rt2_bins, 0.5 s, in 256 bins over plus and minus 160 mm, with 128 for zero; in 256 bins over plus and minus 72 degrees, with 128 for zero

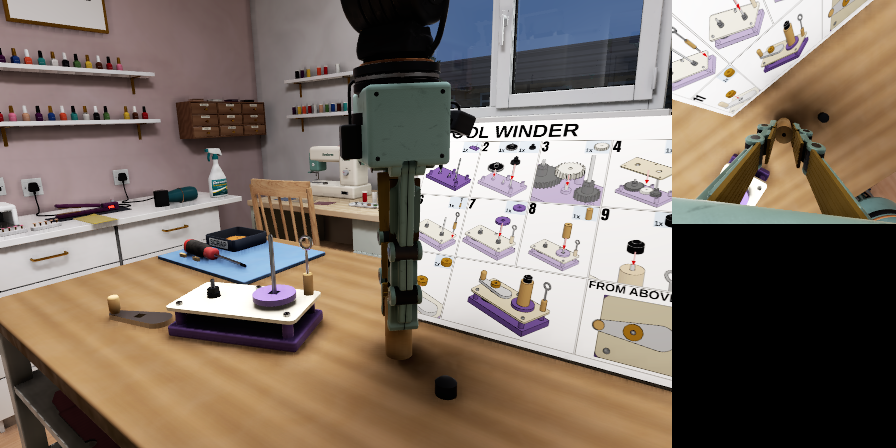R 653 -116 66, 0 0 -100, -83 -56 0, 29. Base. Camera 208 -296 270, 84 49 -22, 50 -87 -4

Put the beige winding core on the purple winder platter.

0 127 143 156 128 128 136 255 128 128 128
